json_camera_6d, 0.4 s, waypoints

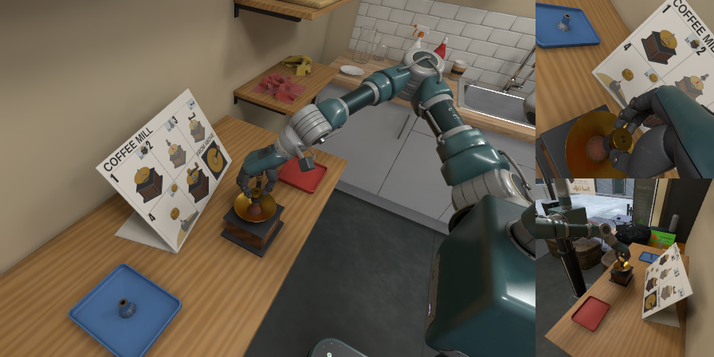R -28 34 707, -9 73 68, -99 -4 -10, 24, tips 15 27 124, 24 65 125, 6 66 125, -10 43 56, -22 42 51. Base. Camera 675, 9 -73 -68
{"arm": {"position": [-0.028, 0.034, 0.707], "rotation": [0.048, 0.684, -0.728, -0.994, -0.035, -0.099], "gripper": 0.024, "thumb": [0.015, 0.027, 0.124], "index": [0.024, 0.065, 0.125], "middle": [0.006, 0.066, 0.125], "ring": [-0.010, 0.043, 0.056], "little": [-0.022, 0.042, 0.051]}, "base": [0.000, 0.000, 0.000]}

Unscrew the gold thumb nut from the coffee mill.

{"arm": {"position": [-0.028, 0.034, 0.707], "rotation": [-0.444, 0.578, -0.684, -0.891, -0.365, 0.270], "gripper": 0.029, "thumb": [0.015, 0.025, 0.124], "index": [0.024, 0.067, 0.125], "middle": [0.006, 0.070, 0.125], "ring": [-0.010, 0.043, 0.055], "little": [-0.021, 0.041, 0.051]}, "base": [0.000, -0.001, 0.000]}
